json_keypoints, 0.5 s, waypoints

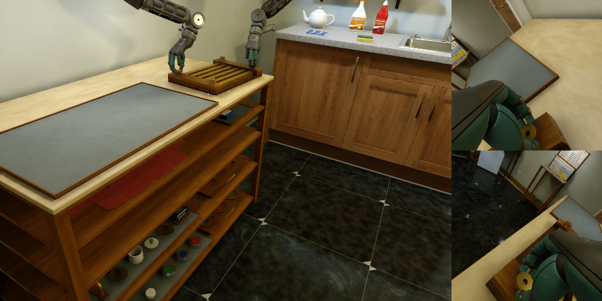R 88 -239 883, 1 0 -100, -60 80 -1, 21, tips 14 28 124, 24 65 125, 6 64 125, -10 43 56. L 166 141 884, -1 0 -100, 33 -95 0, 22, tips 16 -26 125, 24 -63 125, 6 -64 126, -10 -43 56. Base. Camera -1090 826 1295, 68 -53 -50, -59 -80 5
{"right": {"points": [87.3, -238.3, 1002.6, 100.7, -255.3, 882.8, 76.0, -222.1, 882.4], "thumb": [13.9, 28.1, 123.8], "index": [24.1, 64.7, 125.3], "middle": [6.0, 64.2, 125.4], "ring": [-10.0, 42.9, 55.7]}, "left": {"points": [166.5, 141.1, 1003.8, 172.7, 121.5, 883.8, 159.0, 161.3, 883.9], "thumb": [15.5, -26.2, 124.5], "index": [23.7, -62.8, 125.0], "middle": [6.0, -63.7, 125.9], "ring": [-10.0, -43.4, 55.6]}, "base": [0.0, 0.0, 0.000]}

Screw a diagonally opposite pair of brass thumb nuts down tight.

{"right": {"points": [85.6, -239.4, 1002.6, 103.5, -256.9, 883.0, 71.2, -223.2, 882.3], "thumb": [14.0, 24.6, 124.2], "index": [24.2, 68.6, 125.6], "middle": [6.1, 67.5, 125.7], "ring": [-10.0, 42.5, 55.9]}, "left": {"points": [165.7, 140.4, 1004.0, 175.5, 119.4, 883.9, 154.6, 162.2, 884.2], "thumb": [15.3, -22.4, 124.8], "index": [23.9, -66.3, 125.4], "middle": [6.1, -67.2, 126.2], "ring": [-10.0, -43.5, 55.6]}}
